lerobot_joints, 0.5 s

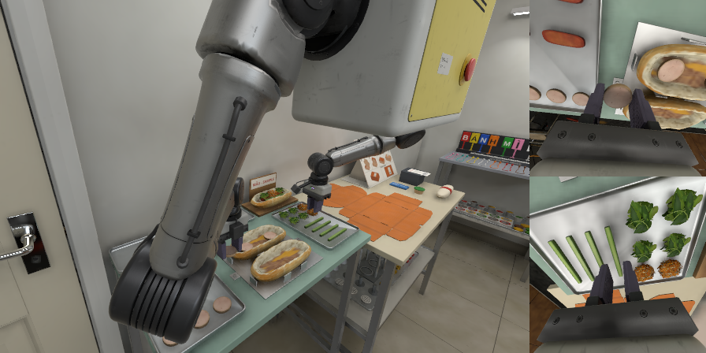R joints 17 52 -67 112 36 -72 -28, 294 -258 75, 0 0 -100, 100 -3 0, 20. L joints -2 27 -44 114 18 -94 48, 277 147 85, -1 0 -100, 0 -100 0, 40. Torso joints 605. Camera -201 462 514, 69 -63 -35, -66 -75 4
{"right_j1.pos": 17.4, "right_j2.pos": 51.6, "right_j3.pos": -67.3, "right_j4.pos": 112.1, "right_j5.pos": 36.2, "right_j6.pos": -72.1, "right_j7.pos": -27.9, "right_grip.pos": 21, "left_j1.pos": -1.6, "left_j2.pos": 26.9, "left_j3.pos": -43.6, "left_j4.pos": 113.9, "left_j5.pos": 18.4, "left_j6.pos": -93.6, "left_j7.pos": 48.2, "left_grip.pos": 43, "t1.pos": 604.8}

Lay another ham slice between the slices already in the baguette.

{"right_j1.pos": 17.3, "right_j2.pos": 51.6, "right_j3.pos": -67.3, "right_j4.pos": 112.0, "right_j5.pos": 36.2, "right_j6.pos": -72.0, "right_j7.pos": -27.9, "right_grip.pos": 21, "left_j1.pos": 6.0, "left_j2.pos": 11.8, "left_j3.pos": -50.6, "left_j4.pos": 102.5, "left_j5.pos": 12.4, "left_j6.pos": -97.1, "left_j7.pos": 52.0, "left_grip.pos": 40, "t1.pos": 605.3}
